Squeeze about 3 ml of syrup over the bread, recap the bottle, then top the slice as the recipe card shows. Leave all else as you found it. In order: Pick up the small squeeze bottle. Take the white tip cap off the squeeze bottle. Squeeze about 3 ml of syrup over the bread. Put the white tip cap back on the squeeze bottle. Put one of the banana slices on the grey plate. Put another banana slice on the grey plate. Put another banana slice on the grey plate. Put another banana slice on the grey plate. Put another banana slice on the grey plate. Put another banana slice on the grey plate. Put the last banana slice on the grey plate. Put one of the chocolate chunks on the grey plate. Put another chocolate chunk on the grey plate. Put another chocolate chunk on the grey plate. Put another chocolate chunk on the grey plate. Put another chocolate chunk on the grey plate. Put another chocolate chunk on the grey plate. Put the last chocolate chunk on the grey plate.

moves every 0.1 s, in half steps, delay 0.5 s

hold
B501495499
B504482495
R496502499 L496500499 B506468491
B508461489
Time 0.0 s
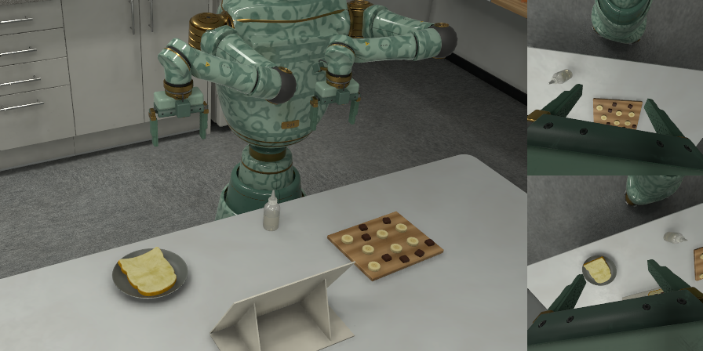C533 R463715616501600500593499538110e522687645 L564728667501600500593499538110e632670689

B508463490
B505475494
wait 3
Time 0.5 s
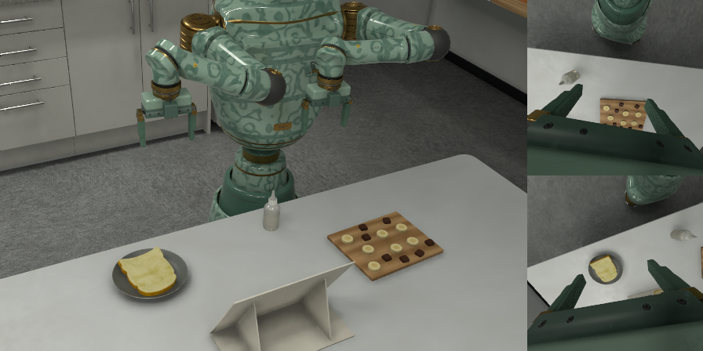C533 R452715612500600500593500536110e515687641 L555728661500600500593500536110e625670683

hold
hold
hold
hold
hold
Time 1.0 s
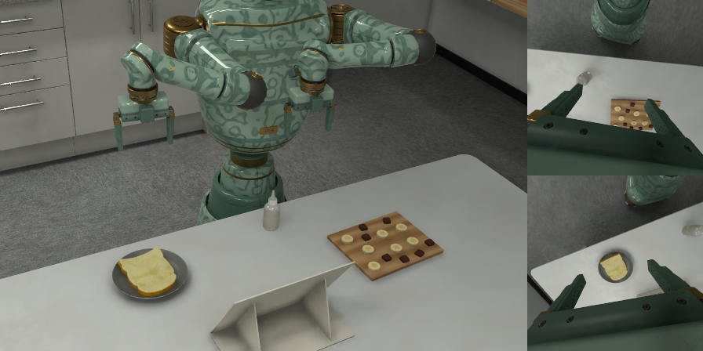C533 R443715609501600500594500535110e503687635 L547728656501600500594499535110e615670675

hold
hold
R499500501
R493502504501500504500
R480504509503502508500
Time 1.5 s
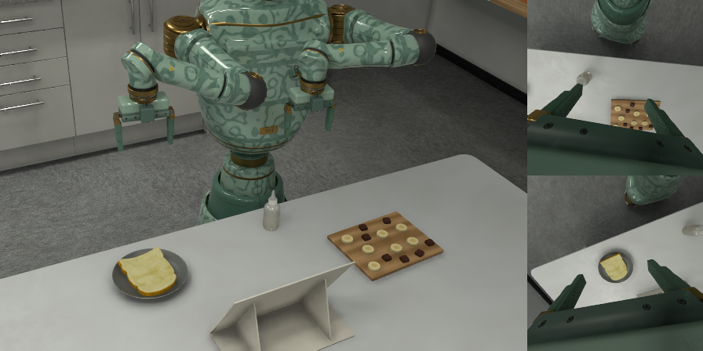C533 R443715608501600500594499535110e503687635 L546728656501600500594499534110e615670675

R468506513504504515500
R456508516506504523500e490538499
R447510521509504528500e487548502
R440506525509504534500e480558503
R432500526510502541500e477570506
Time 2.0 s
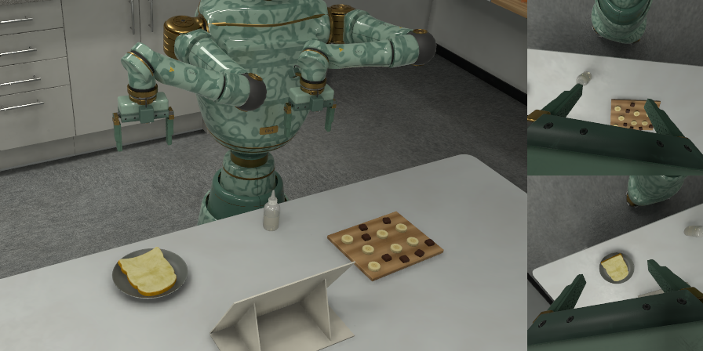C533 R441716609498600501594502534110e503689635 L546728656501600500594499534110e615670675

R425494528512502548500e472578512
R423486528512500554500e466586517
R424474524512496559500e462592527
R430464518512492565500e457596536
R441452509512488568500e451598547
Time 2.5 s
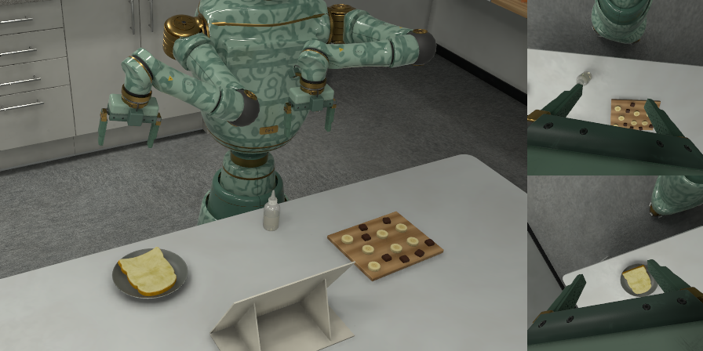C533 R426717615470595509591526532110e498703635 L546728656501600500594499534110e615670675

R455444498512482571500e444596557
R473440485512474573500e442594569
R498440470512466576500e436592580
R523446456512458573500e431582589
R550458440515448571500e424572596
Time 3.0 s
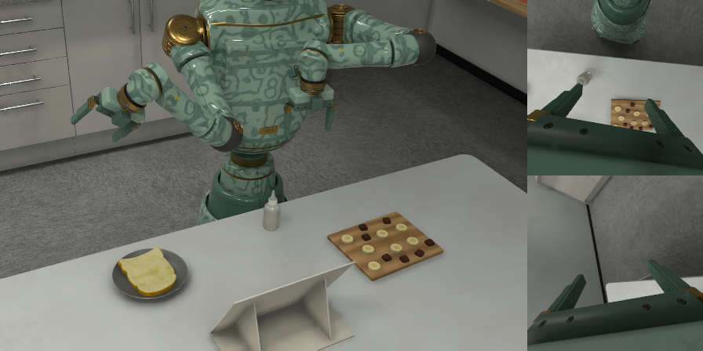C533 R408711620427567516567563540110e490723641 L546728656501600500594499534110e615670675

R582476424519436569500e417560603
R623502405529422567500e407546605
R671538393542406569500e395530602
R711582404552396570500e388514592
R727622439555396564500e389500576
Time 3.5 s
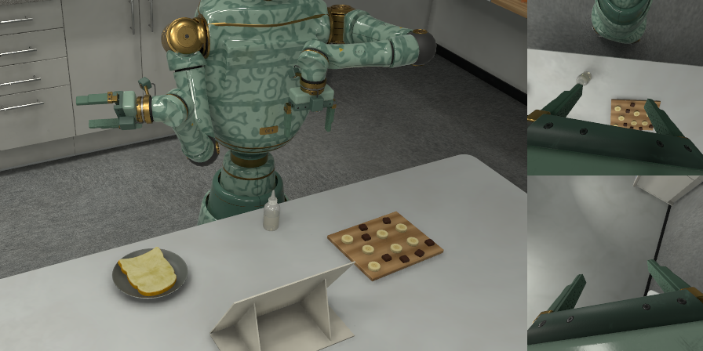C533 R406696612400504492499581558110e473747660 L546728656501600500594499534110e615670675

R720646486553402557500e398486559
R704660531549406550500e405478549
R678662570544412543500e411472539
R648654600539420535500e420470531
R618638620533428526500e427468524
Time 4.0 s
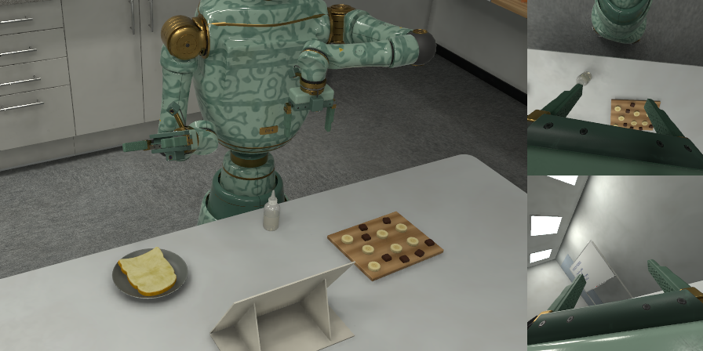C533 R449706587452470418414533539110e449757686 L546728656501600500594499534110e615670675

R591620627531436519500e435468518
R567600626528444514500e444468512
R547580618524454510500e452470506
R531562600520464505500e462476502
R518564582516472510500e472482500
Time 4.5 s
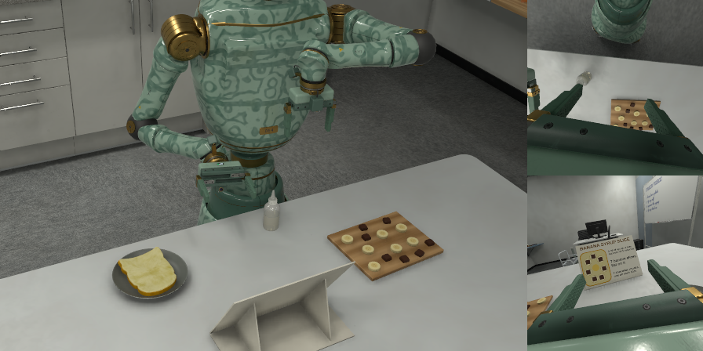C533 R498748603534505406406493466110e426752700 L546728656501600500594499534110e615670675

R508554547509482514500e483490495
R507518521503490508500e491494492
Re494496492
R499500501
hold
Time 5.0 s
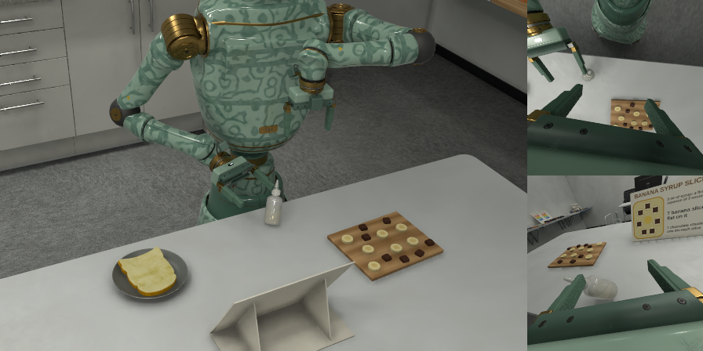C533 R513769635570526434431501428110e413745706 L546728657501600500594499534110e615670675

hold
R500498500
hold
hold
R500498500
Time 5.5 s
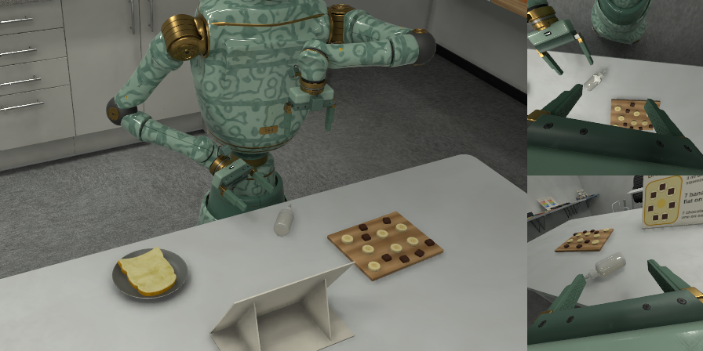C533 R514774639573531439436500423110e411743705 L546728656501600500594499534110e615670675

hold
hold
R500496500500500500466 L501498501500500500460
R500484497496500501500 L511496506500500500460
R498472493487500507500 L526494511500500500460
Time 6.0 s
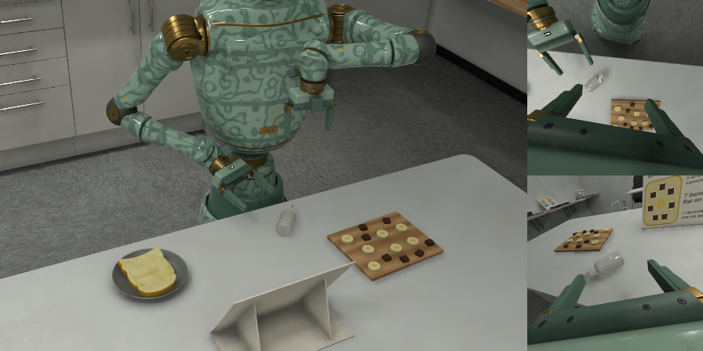C533 R514773639573531439436500423110e411743705 L546728656501600500594499534110e615670675

R500470480473500522500 L547490521500500500460
R500474469461498534500 L563486527
R501478462454496544500 L571486530
R502482460451496550500 L571486530e559502563
R505486463455496554500 L570484532e553502566
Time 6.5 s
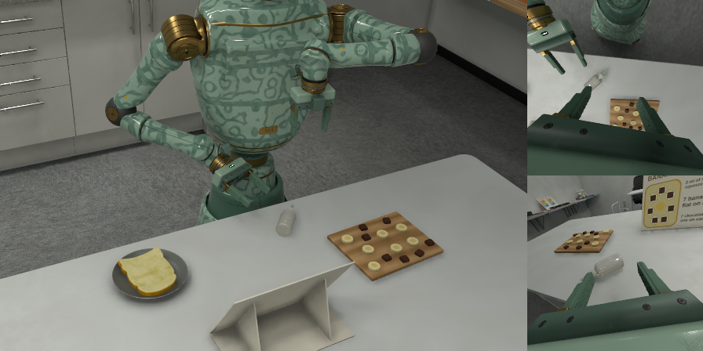C533 R514771639573531438436497423076e410743705 L548727656501600500594499534070e616669676

R508490469460494559500 L568484530e549502567
R511492472465492561500 L553488523
R512494473470492563500 L534494514
R515496476474488564500 L516496507
R518498481480486567500
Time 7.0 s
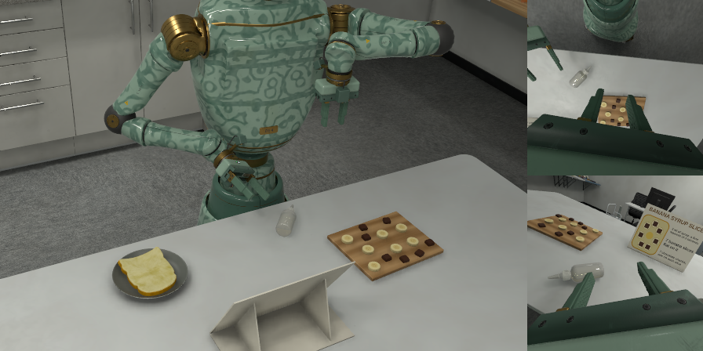C533 R514765630563531428450446433076e411744694 L565724664500600500594500534040e630668689

R521500487488484569500
R523502491494482569500
R525504497501480568500
R525508502508478566500
R528510508516476566500
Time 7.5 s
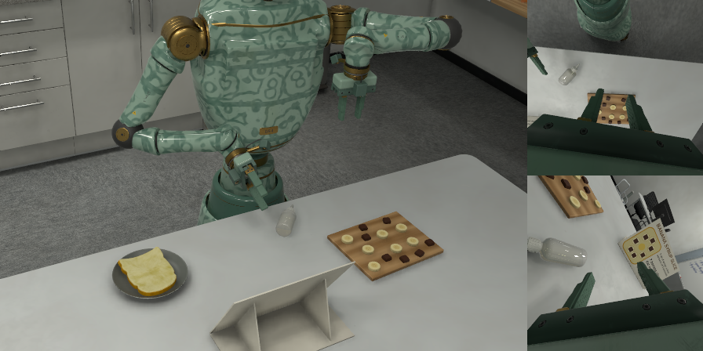C533 R518763622548542423499412452076e419747679 L575722668500600500594500534040e639669702

R530512515524474565500
R530514521529474559500
R530518526536474555500
R527520529540474550500
R524520529539476543500
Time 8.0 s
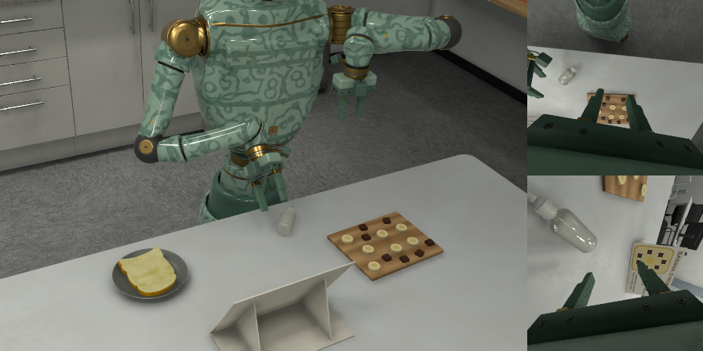C533 R525765621528567431560432458076e437747662 L575722668501600500594499534040e638669702

R516516521529482531500
R507512513517488520500
R502506507509492508500
hold
hold
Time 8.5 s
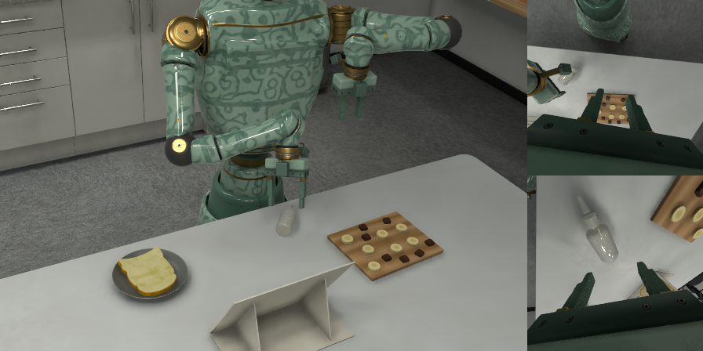C533 R533769628501592460593485466076e461737643 L575722668501600500594499534040e638669702

R500500500
R500502500
R497514503
R496528504
R494542506500498500500e492538540
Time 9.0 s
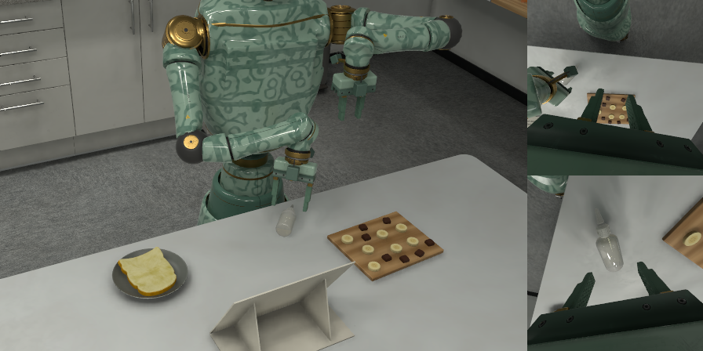C533 R535772630492595471597500474076e469733640 L575722668501600500594499534040e638669702

R496550507e492546551
R497552506e494538547
R497546503e496532541
R499538501e499530541
R499530501e500522531
R501516501
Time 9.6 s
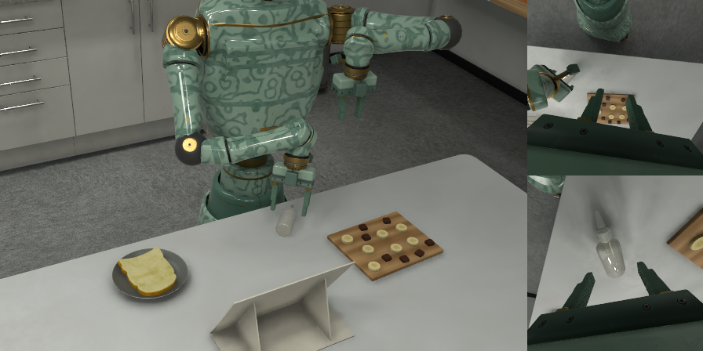C533 R535778631492595471597500474076e467737645 L575722668501600500594499534040e638669702

R500504500497498500497
R500498500500498500496
R500500500500500500500
R500500500500500500497
hold
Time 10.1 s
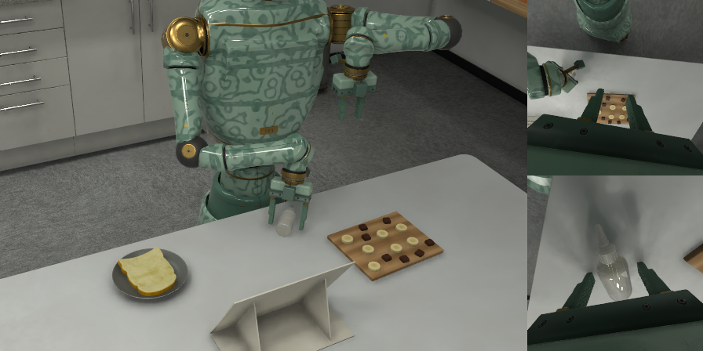C533 R534790632492595471597500474076e467746656 L575722668501600500594499534040e638669702

R499500501500500500497
hold
R500500500500500500497
hold
R500498500500500500497
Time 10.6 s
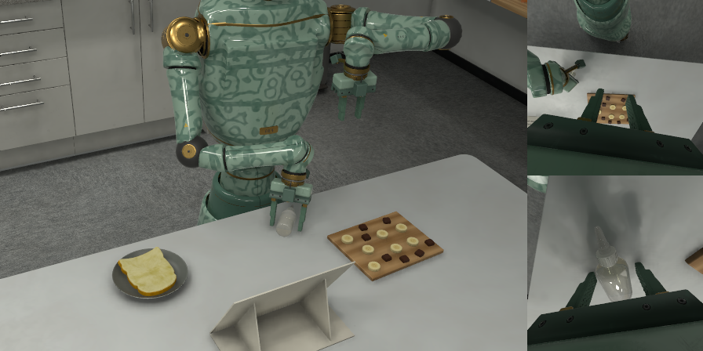C533 R534790632492595470597500475069e467746656 L575722668501600500594499534040e638669702

hold
R500500500500500500497
hold
R499498501500500500497
hold
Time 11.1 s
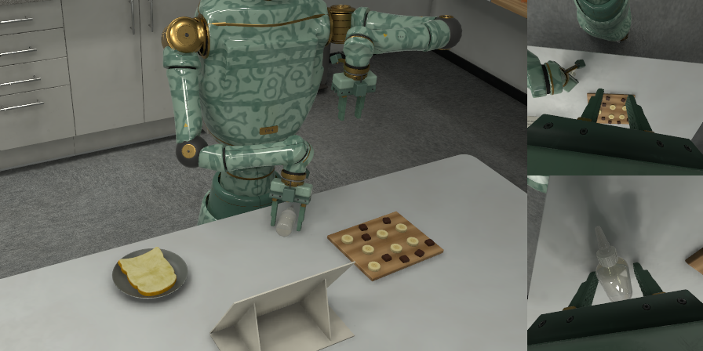C533 R534790632492595470597500475063e467746656 L575722668501600500594499534040e638669702

R500500500500500500497
hold
R500500500500500500497
hold
R499500501500500500497
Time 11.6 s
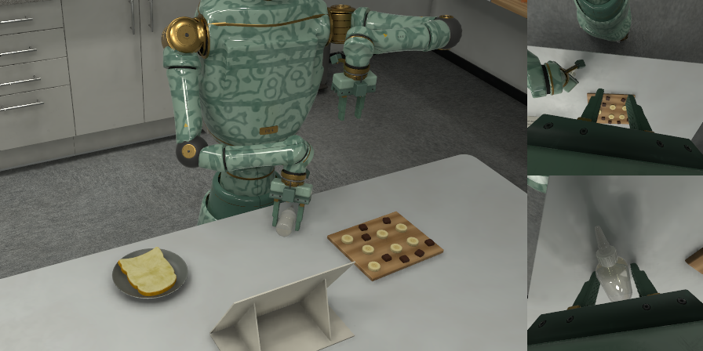C533 R534790632492595470597500475054e467746656 L575722668501600500594499534040e638669702

hold
R500498500500500500497
hold
hold
R499500501500500500496
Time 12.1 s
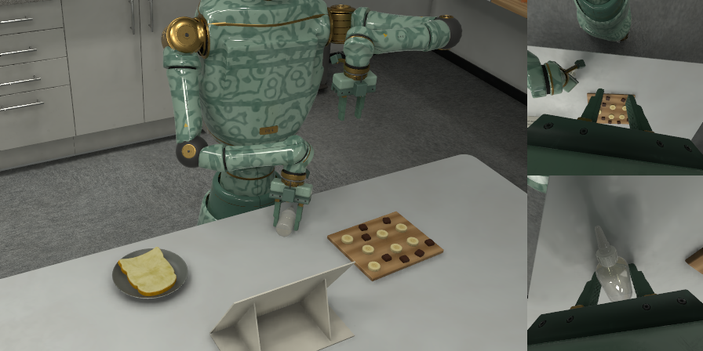C533 R534790632492595470597500475048e467746656 L575722668501600500594499534040e638669702

R499500501500500500509
hold
hold
hold
hold
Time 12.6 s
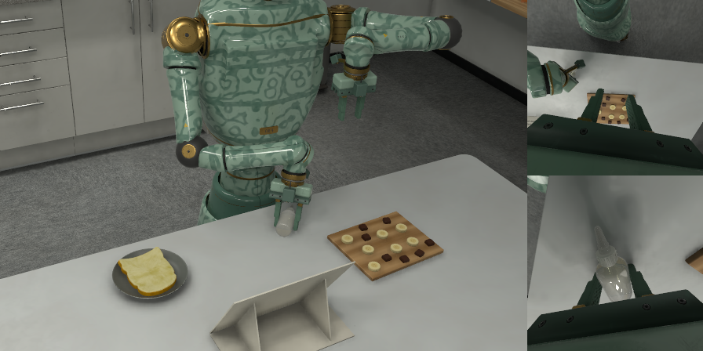C533 R534790631492595470597500475044e467746656 L575722668501600500594499534040e638669702

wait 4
R500484500
R500464500496502499500
R499438496481510490500
R497424494467520482500
R496436490460530469500
R496456490458536460500
R494472492464536451500
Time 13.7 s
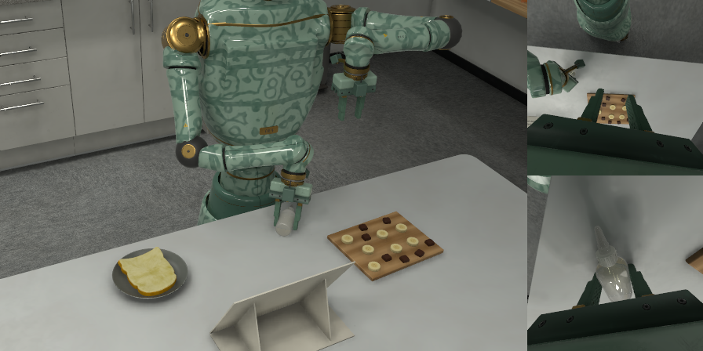C533 R534789632492595470597500475044e467746656 L575722668501600500594499534040e638669702

R494478494470536445500e456536557
R493484496477534441500e450530557
R491488497484530437500e446524553 L499500499
R490490499492528434500e441516549 L489502492
R492494500499526432500 L473506482
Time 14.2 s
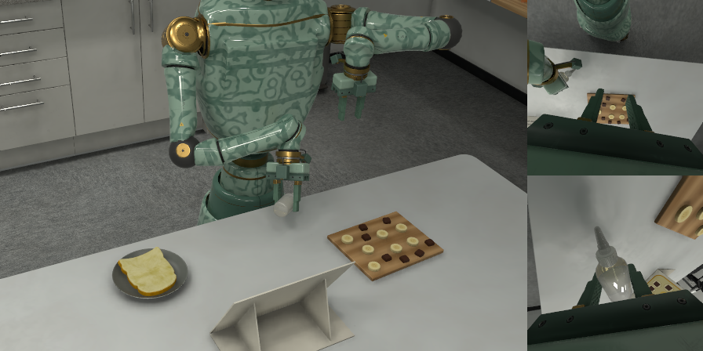C533 R533774629503583445586470459044e461745654 L575722668500600500594499534040e638669702

R492496500506524431500 L449512464500498500500
R493500502510520429500 L427518449
R493500502516518429500 L414520439
R492502503522516432500 L407522435499498501500e418518415
R492504503526512433500 L406526433e410524421
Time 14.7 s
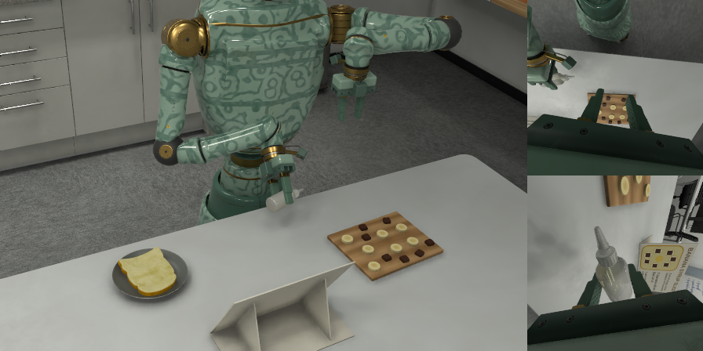C533 R531770628523564427540425447044e448753669 L574722668500600500594499535040e638669701

R492508503529510433500 L404528432499498501500e409526431
R492510506533510434500 L404530432e407526440
R492512506536508437500 L409536436499498501500e405532449
R493516504536506440500 L417544442e415540462
R496520504535504447500 L429548450497498503500
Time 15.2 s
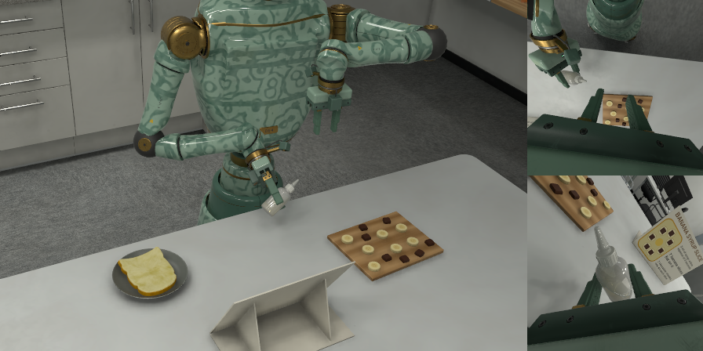C533 R529770628546550427477427436044e433752679 L555727653501600501593499536040e621670680

R499520504525502460500 L453544468
R500516503517502474500 L480534486
R500508503507500487500 L496518496
R501500501501500496500
R500498500
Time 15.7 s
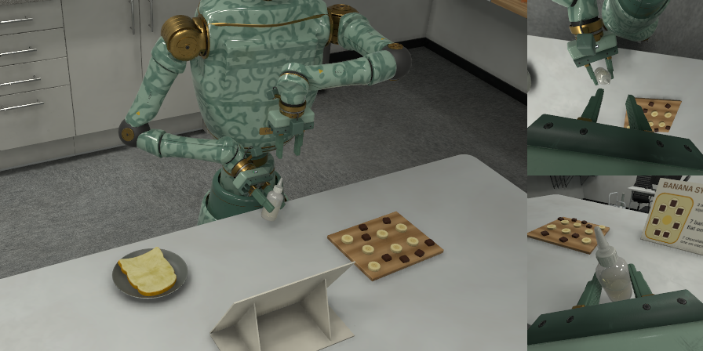C533 R527773629566538435440476424044e422750688 L531737636501600501593499537040e596678665

L499500501
hold
hold
hold
hold
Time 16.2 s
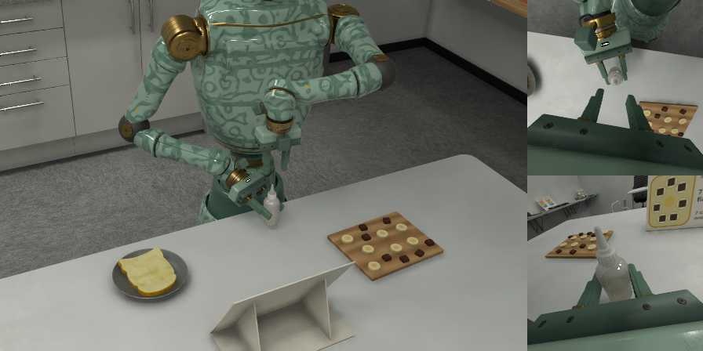C533 R527777629573531439436500423044e421750693 L525744631500600500592500538040e589684663

hold
R501506501500500500490 L500512500
R501516501 L499528501
R501522501 L497548503
R501518501 L497562503
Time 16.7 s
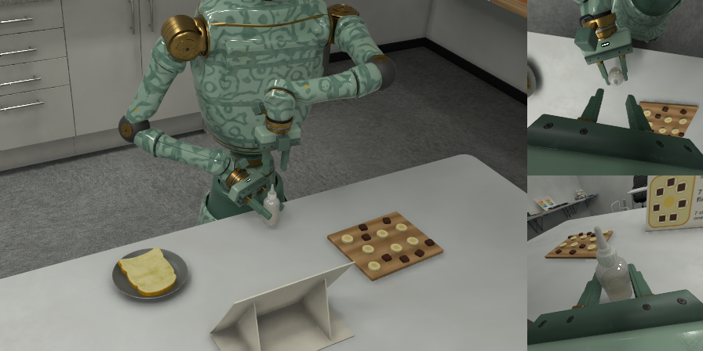C533 R526777629573531439436500423044e421750693 L524744631500600500592500538040e589684663

R500510500 L500554503
L500536503
L500516500
hold
L499500501500498500500
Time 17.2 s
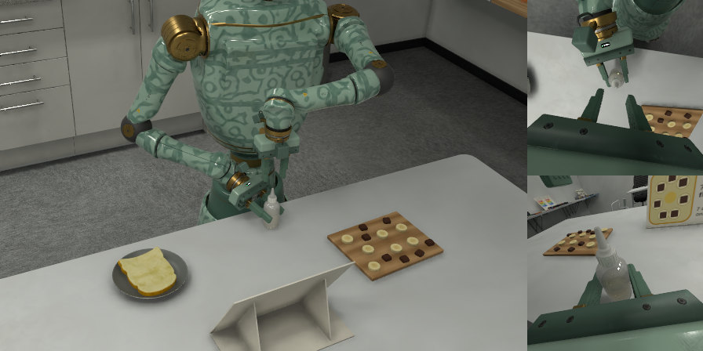C533 R527780629573531439436500423043e423751695 L524752631500600500593500538040e588688663

hold
hold
L501510501500500500490
L503520503
L503524503
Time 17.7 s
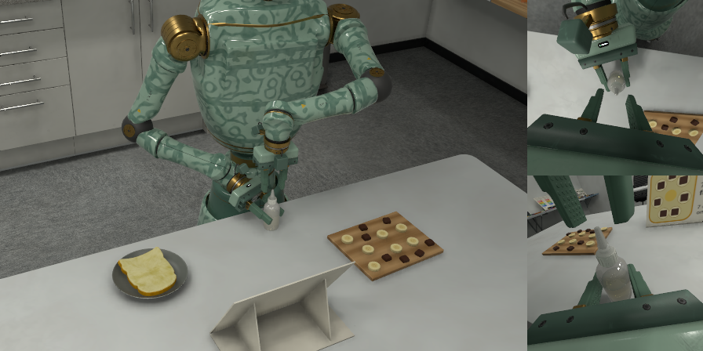C533 R527781629573531439436500423043e423751695 L524759631500600500592500538040e588693664

L501522501
L500514500
L499504501500500500470
hold
hold
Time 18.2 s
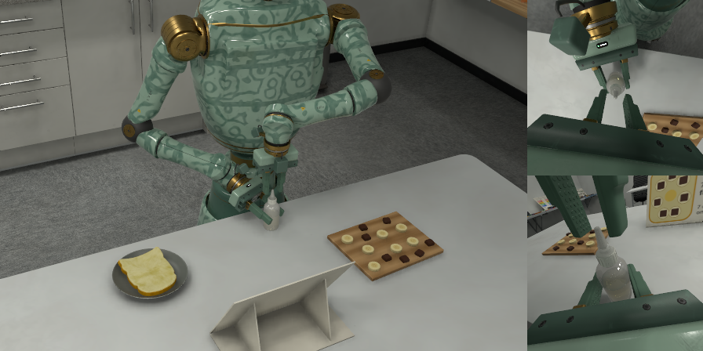C533 R527781629573531439436500423043e423751695 L525762632500600500592500539030e588695664

hold
hold
hold
hold
L500494500
L500488500
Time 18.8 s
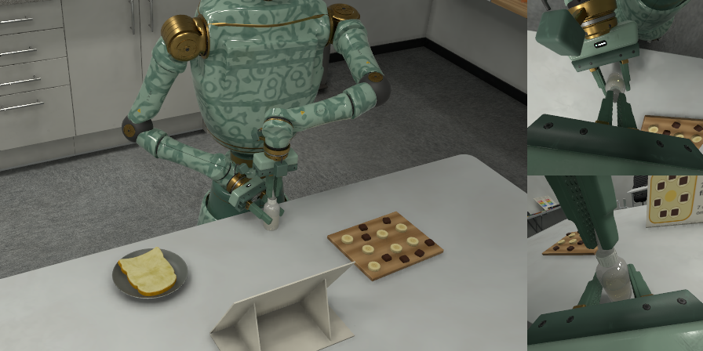C533 R527781629573531439436500423043e423751695 L525765632500600500592500539009e587697664

L500480500
R499504501 L500470500e506488500
L501468501
L503464503
L506448506
L513436507
L521450512
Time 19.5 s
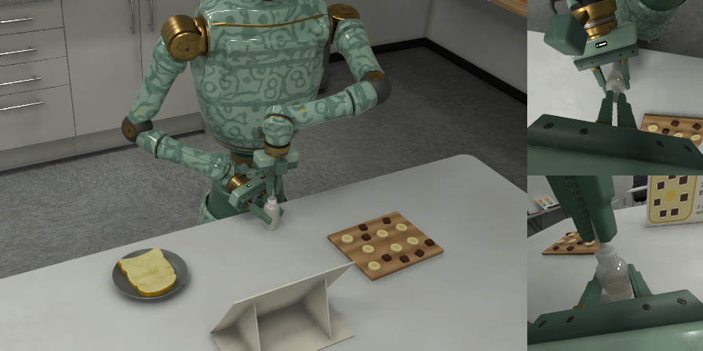C533 R527781629573531439436500423043e423751695 L525762632500600500592500539009e588696664

L526472514
L517490508
hold
hold
hold
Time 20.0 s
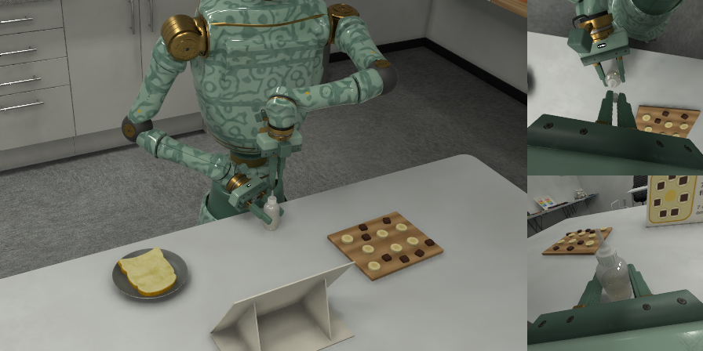C533 R527781629573531439436500423043e423751695 L527749633500600500592500539009e590688664

R497484497500502500509
R489466489500504500500
R464446468500512500500 L499498501
R438438446500520500500
R418444429497526500500
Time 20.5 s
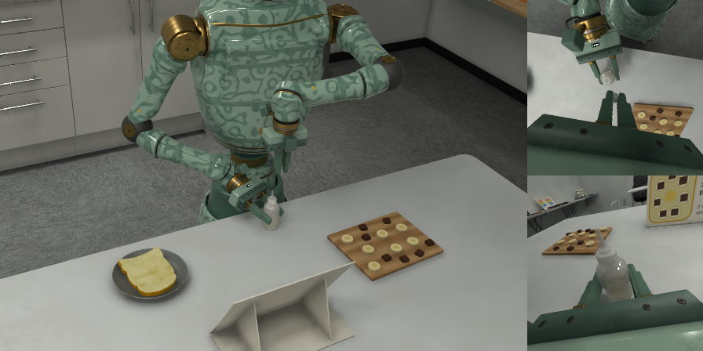C533 R527781629573531439436500423043e423751695 L529747635500600500592500539009e594685664

R407458418494530503500e470480499
R400470414492530509509e475482498
R397478411489528514500e476482490
R397484411488526519500
R396488412486524523500
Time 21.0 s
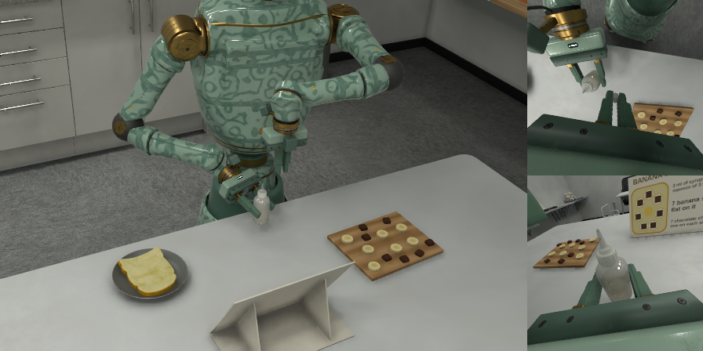C533 R517770620566531431428500431044e417748691 L529746635500600500592500539009e594685664

R394490414486522526500
R393494415485522530500
R391496417485520536500
R390496418486516543500
R390496421487512551500
